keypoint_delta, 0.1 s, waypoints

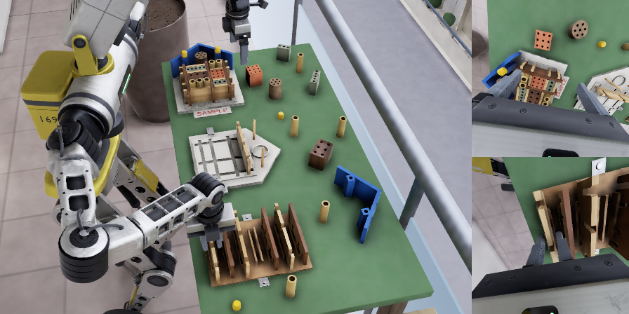R -74 1054 674, 0 100 0, 98 0 20, 23. L -6 940 1300, 0 100 0, 27 -1 -96, 110. Base. Camera 1112, -1 74 67, 100 2 0

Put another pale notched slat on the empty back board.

R499504500501500500501500500 L500500501 B500500500
